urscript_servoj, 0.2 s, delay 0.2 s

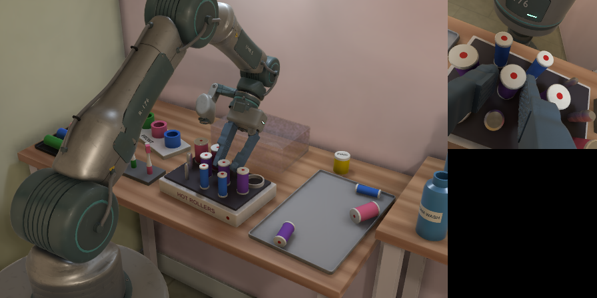R joints -6 51 80 2 94 -1, 503 59 94, -71 -4 -70, -10 99 4, 30. Torso joints 112. Base. Camera -367 -624 780, 68 53 -51, 60 -80 -2
servoj([-0.1076, 0.8837, 1.3966, 0.0330, 1.6471, -0.0227])
rq_move(171)
set_torso([0.112])
set_base([0.000, 0.000, 0.0000])

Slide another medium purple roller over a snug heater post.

servoj([-0.1127, 0.8839, 1.3960, 0.0364, 1.6483, -0.0185])
rq_move(154)
